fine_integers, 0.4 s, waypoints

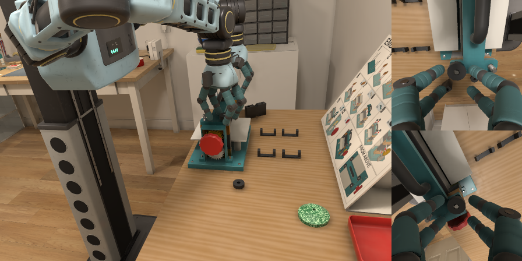R 415 -98 945, 0 0 -100, 88 -48 0, 34, tips 19 -25 131, 19 25 131, -19 25 131, -19 -25 131. L 421 98 944, 0 -1 -100, -100 6 0, 34, tips 18 25 131, 19 -25 131, -19 -25 131, -19 24 131. Base. Camera 546 -757 1257, -26 85 -46, 96 24 -10
41535,-9751,94508,26984,16014,31,3421,1895,-2536,13132,1857,2505,13107,-1857,2498,13090,-1857,-2502,13064,42081,9778,94368,21524,-22772,46,3406,1830,2480,13084,1857,-2546,13144,-1857,-2462,13072,-1857,2417,13064,0,0,0

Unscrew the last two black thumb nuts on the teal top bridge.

40218,-9126,94474,31307,2145,-21,2800,1895,-1936,13132,1857,2004,13108,-1857,1999,13090,-1857,-2104,13064,43498,9120,94343,9025,-30027,152,2855,1830,2080,13085,1857,-1946,13044,-1857,-2078,13071,-1857,2022,13065,7,8,3
